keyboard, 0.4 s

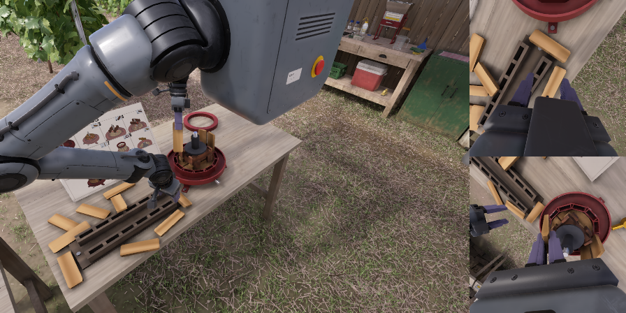R -186 558 851, 0 95 -32, -15 31 94, 11. L -187 703 605, 0 94 33, 93 13 -35, 56. Base. Camera 1610, 5 63 77, 100 -8 0

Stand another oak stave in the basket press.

R> d25 f3 w91 i16 q7 j2 x11 L> d7 f51 s35 k16 e11 j2
